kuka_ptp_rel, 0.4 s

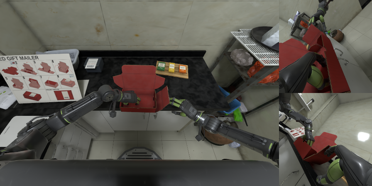R joints 10 65 -58 99 27 39 18, 386 -191 845, 50 62 -60, 37 48 80, 75, tips 15 2 124, 23 91 126, 6 92 125, -10 40 67, -22 39 60. L joints 33 35 -57 104 55 -53 -36, 429 50 812, 26 -1 -97, -13 99 -5, 42, tips 15 -18 124, 24 -75 125, 6 -75 125, -10 -40 66, -21 -39 59. Torso joints 454. Base. Head 0 55. Camera 90 -1 1412, 57 0 -82, 0 -100 0

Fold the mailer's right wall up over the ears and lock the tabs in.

R: PTP_REL {A1 21.17, A2 -1.91, A3 -12.58, A4 -6.31, A5 -21.07, A6 6.01, A7 25.31}
R: GRIP(76.5)
R: SET_index({index_x 0.5, index_y 1.6, index_z -0.9})
L: GRIP(26.9)
L: SET_thumb({thumb_x 0.1, thumb_y -0.2, thumb_z 1.0})
